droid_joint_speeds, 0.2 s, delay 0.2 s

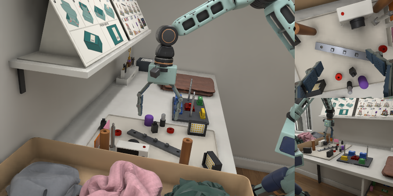R joints -6 39 33 90 -16 56 -76, 485 289 132, -6 9 -99, 88 47 -1, 117. Torso joints 337. Base. Camera 81 995 530, 50 -78 -38, -82 -57 9

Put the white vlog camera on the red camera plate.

[-0.49, 0.35, -0.07, -0.66, -0.09, 0.25, 0.29, 0.16, 0.000, 0.000, 0.000, 0.00]
